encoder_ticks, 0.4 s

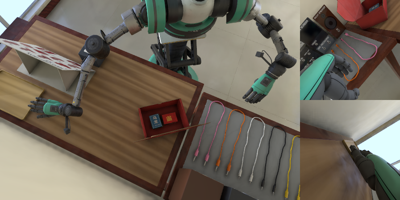R joints 44 69 -42 50 17 -83 86, 340 -812 -8, -38 -32 -87, -16 -90 40, 27, tips 55 104 74, 26 139 103, 4 153 102, -17 144 97, -40 123 85. L joints 27 58 -7 120 79 -73 -20, 485 230 112, 11 -5 -99, -61 78 -10, 43, tips 15 -18 124, 21 -76 125, 4 -76 125, -12 -76 121, -27 -78 109. Torso joints 184. Base. Camera 720 -365 975, -32 9 -94, 19 98 3
2545,2837,1570,2616,2245,1107,3030,27,55,104,74,26,139,103,4,153,102,-17,144,97,-40,123,85,2360,2703,1974,3415,2944,1215,1815,43,15,-18,124,21,-76,125,4,-76,125,-12,-76,121,-27,-78,109,184,0,0,2048

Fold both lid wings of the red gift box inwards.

2424,2986,1616,2872,2421,1125,3056,28,55,104,74,26,144,97,4,153,102,-17,144,97,-40,122,86,2427,2649,1917,3407,2899,1213,1944,43,15,-18,124,21,-76,125,4,-76,125,-12,-76,121,-27,-78,109,184,0,0,2048
